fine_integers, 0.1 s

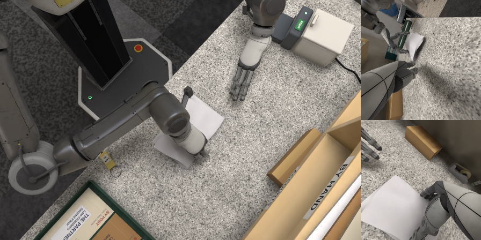R 529 -105 43, -30 -3 -95, 95 6 -31, 104, tips 9 -10 133, 25 111 135, 6 113 135, -11 113 131. L 562 204 37, 48 7 -87, -3 100 6, 38, tips 31 -105 101, 28 -152 108, 5 -165 110, -19 -157 105. Camera 623 -233 953, -15 17 -97, 75 66 -1
52894,-10478,4338,-19910,-21286,3391,10370,877,-1002,13287,2503,11124,13525,639,11313,13533,-1134,11320,13090,56168,20394,3732,-223,26331,870,3777,3052,-10488,10069,2838,-15224,10823,489,-16547,11006,-1899,-15676,10512

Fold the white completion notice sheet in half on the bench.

52891,-10478,4323,-19904,-21283,3396,10370,899,-995,13292,2531,11220,13504,665,11373,13526,-1129,11242,13133,56153,20377,3740,-223,26331,868,3785,3025,-10494,10066,2917,-15501,10470,519,-16587,11020,-1906,-15673,10516
